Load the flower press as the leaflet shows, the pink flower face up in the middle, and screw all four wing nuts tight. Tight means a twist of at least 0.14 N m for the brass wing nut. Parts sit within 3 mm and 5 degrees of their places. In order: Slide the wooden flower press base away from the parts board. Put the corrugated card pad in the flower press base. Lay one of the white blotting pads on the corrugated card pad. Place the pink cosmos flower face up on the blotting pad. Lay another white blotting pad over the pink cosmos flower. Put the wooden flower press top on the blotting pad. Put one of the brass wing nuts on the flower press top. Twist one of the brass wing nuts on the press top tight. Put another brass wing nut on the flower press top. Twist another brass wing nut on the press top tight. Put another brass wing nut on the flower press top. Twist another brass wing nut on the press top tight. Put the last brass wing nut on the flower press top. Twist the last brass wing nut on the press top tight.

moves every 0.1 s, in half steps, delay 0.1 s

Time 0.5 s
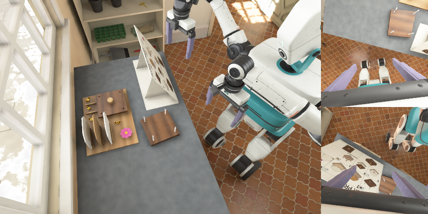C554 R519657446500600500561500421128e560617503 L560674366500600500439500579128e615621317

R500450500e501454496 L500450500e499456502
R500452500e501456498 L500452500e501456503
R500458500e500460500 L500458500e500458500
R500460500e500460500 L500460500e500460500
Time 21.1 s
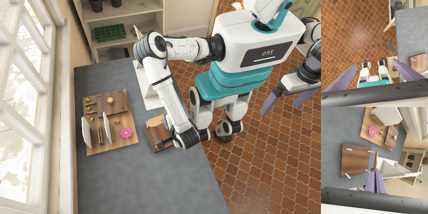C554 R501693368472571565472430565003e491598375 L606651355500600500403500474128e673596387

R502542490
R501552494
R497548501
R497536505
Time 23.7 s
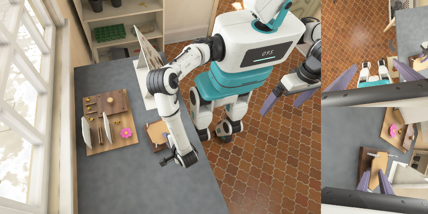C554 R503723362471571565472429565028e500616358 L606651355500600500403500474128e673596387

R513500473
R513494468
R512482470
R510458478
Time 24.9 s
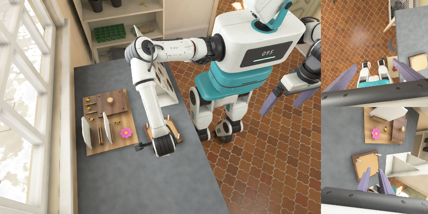C554 R494696357495581558495442581028e481604382 L606651355500600500403500474128e673596387

R415462520475558506500e487456593
R399468521472566509503
R387474524471572515500
R382482524471574519500
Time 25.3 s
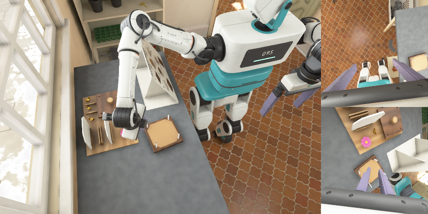C554 R476688361514591538533459585028e478595403 L606651355500600500403500474128e673597387

R382496524476572524500
R381512523479572526500
R378528524481572526500
R382540526484568530500
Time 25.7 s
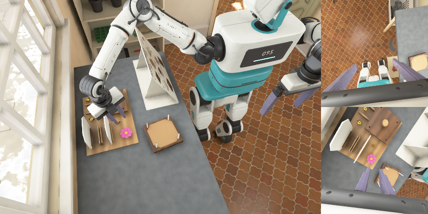C554 R450687367513599511580483558031e479591417 L606651355500600500403500474128e673596387

R416532518490548522500
R465514508497520512500
hold
hold
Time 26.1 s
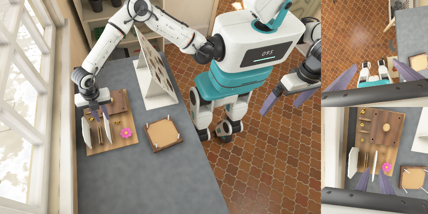C554 R432693370501600500596500527031e479591419 L606651355500600500403500474128e673596387

R502516501
R502532501
R502538501
R500536500
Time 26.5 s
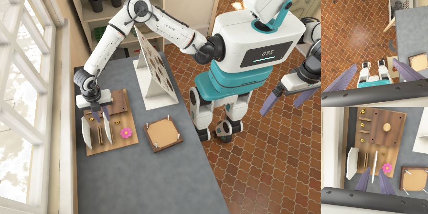C554 R433696371500600500596500527031e478592418 L606651355500600500403500474128e673596387

R502536501
R502534501
R500522500
hold
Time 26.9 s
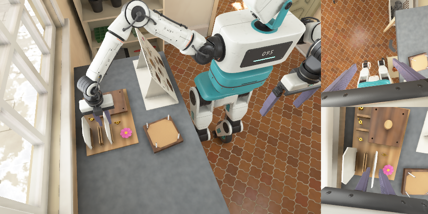C554 R433704371500600500596500527031e476595416 L606651355500600500403500474128e673596387

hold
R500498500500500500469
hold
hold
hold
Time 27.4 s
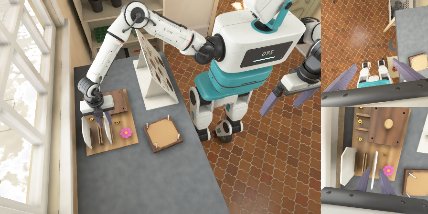C554 R433705371500600500596500527031e476595416 L606651355500600500403500474128e673596387

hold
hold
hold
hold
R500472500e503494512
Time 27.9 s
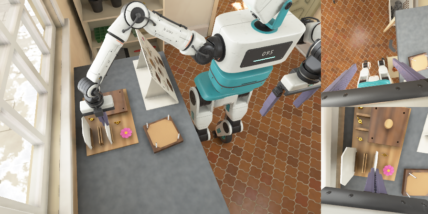C554 R433705371500600500596500527003e476595416 L606651355500600500403500474128e673596387

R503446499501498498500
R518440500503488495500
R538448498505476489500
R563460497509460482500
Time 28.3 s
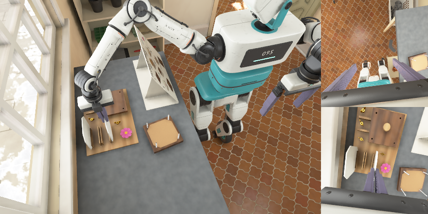C554 R435694371502600501594497533004e478592419 L606651355500600500403500474128e673596387

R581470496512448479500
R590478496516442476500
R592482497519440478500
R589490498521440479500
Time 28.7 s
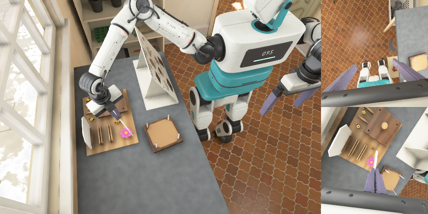C554 R453688370514598515573479566003e479590419 L606651355500600500403500474128e673596387

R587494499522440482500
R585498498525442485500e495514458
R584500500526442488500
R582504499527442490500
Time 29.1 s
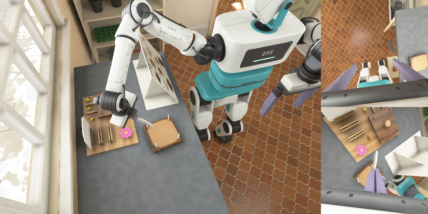C554 R472687369513591538534460585003e479592410 L606651355500600500403500474128e673596387

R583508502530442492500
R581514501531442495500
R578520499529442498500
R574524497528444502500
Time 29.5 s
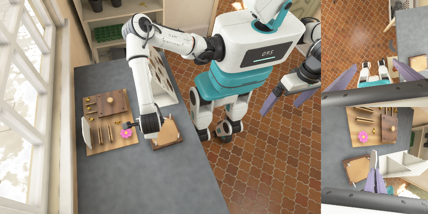C554 R489689369493581559493441580004e480596395 L606651355500600500403500474128e673596387

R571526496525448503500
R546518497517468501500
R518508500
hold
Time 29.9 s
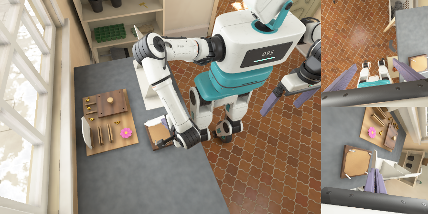C554 R501693368470571564471429565003e490599376 L607651354500600500403500474128e673596387

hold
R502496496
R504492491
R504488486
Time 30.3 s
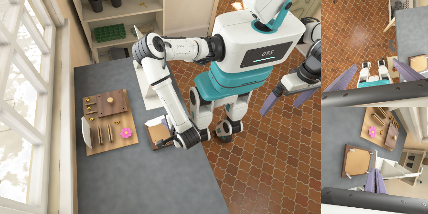C554 R502692367472571564471430565003e490599376 L606651355500600500403500474128e673597387

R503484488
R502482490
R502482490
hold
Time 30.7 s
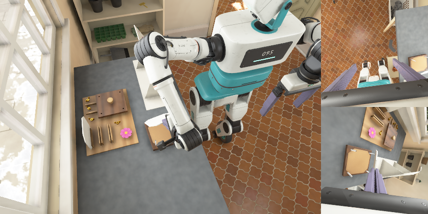C554 R502689365472571565472429565003e491598375 L606651355500600500403500474128e673597387

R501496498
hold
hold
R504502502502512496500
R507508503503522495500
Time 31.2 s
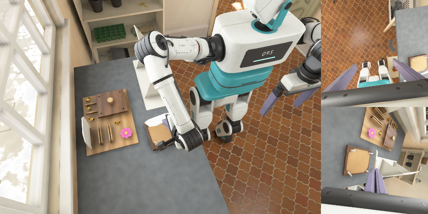C554 R502688364472571565472429565003e492598375 L606651355500600500403500474128e673597387

R505526503503516495500
R501542503
R500548500
R499548502
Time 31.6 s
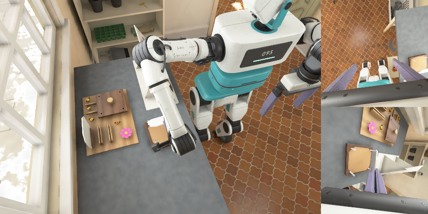C554 R503693365481570568477429567003e490601373 L606651355500600500403500474128e673597387

R498538504
R497526507
R498520508
R498516510500500500525
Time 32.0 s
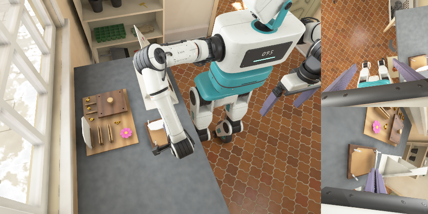C554 R503701365481571568477429567003e490605371 L606651355500600500403500474128e673597387

hold
R499502502
hold
hold
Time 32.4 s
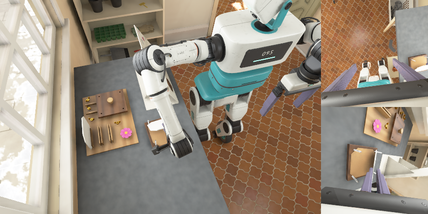C554 R503704367481571568477429567024e490606370 L606651355500600500403500474128e673597387

hold
R501502498
R503514495
R502528490
R503534488
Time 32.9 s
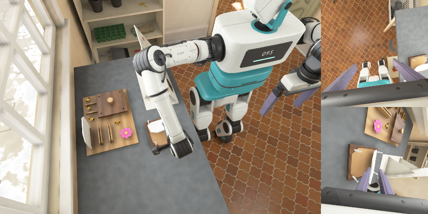C554 R503705366481571568477429567028e491606369 L606651355500600500403500474128e673597387

R503534488
R505532489
R505534489
R505534489
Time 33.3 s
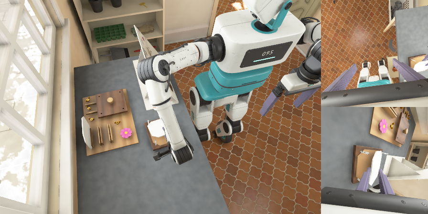C554 R504712364481570569477429566028e494611364 L606651355500600500403500474128e673597387

R502534490
R502534492
R501532494
R502520496
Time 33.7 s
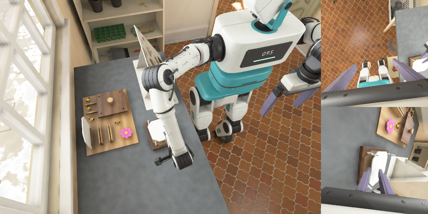C554 R504720362481570569477429566028e497615360 L606651355500600500403500474128e673596387

hold
R500500500
hold
hold
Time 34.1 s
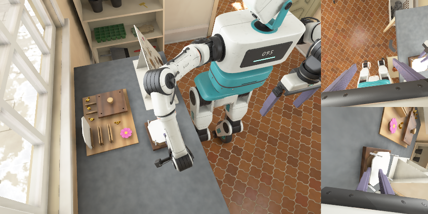C554 R505722361481571568477429567028e497617359 L606651355500600500403500474128e673597387

hold
R504498486
R509494476
R509474476
R506454483498500499503
